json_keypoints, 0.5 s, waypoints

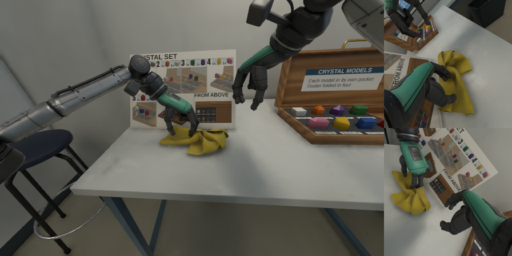R 644 -102 140, 1 0 -100, 90 43 0, 39, tips 15 20 124, 24 74 125, 6 74 125, -10 40 66, -22 39 60. L 655 89 34, 0 0 -100, -7 100 0, 44, tips 15 -17 124, 24 -76 126, 6 -76 125, -10 -40 66, -22 -39 59. Base. Head 6 5. Camera 294 10 265, 85 10 -51, 9 -99 -5
{"right": {"points": [643.0, -101.2, 259.9, 617.0, -114.4, 139.8, 670.7, -89.1, 140.1], "thumb": [14.8, 19.7, 124.1], "index": [23.6, 73.9, 125.3], "middle": [6.4, 74.3, 125.0], "ring": [-9.9, 40.3, 66.3], "little": [-21.6, 39.5, 59.8]}, "left": {"points": [654.5, 89.1, 153.9, 652.4, 121.0, 33.9, 657.0, 57.0, 33.9], "thumb": [15.0, -17.0, 124.4], "index": [24.0, -76.2, 125.6], "middle": [6.1, -76.2, 125.3], "ring": [-9.8, -40.4, 66.1], "little": [-21.6, -39.4, 59.3]}, "base": [0.0, 0.0, 0.000], "head": [0.105, 0.086]}

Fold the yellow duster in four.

{"right": {"points": [642.9, -101.1, 260.0, 616.8, -114.4, 139.9, 670.8, -89.0, 140.2], "thumb": [15.0, 19.3, 123.9], "index": [23.8, 73.5, 125.3], "middle": [5.9, 74.8, 125.0], "ring": [-9.9, 40.5, 66.3], "little": [-21.2, 39.8, 59.4]}, "left": {"points": [656.9, 88.3, 142.3, 654.6, 121.2, 22.6, 659.2, 57.2, 22.1], "thumb": [15.1, -17.0, 124.4], "index": [24.0, -76.3, 125.6], "middle": [6.1, -76.3, 125.2], "ring": [-9.8, -39.9, 66.3], "little": [-21.2, -39.5, 59.0]}, "base": [0.0, -0.2, 0.000]}
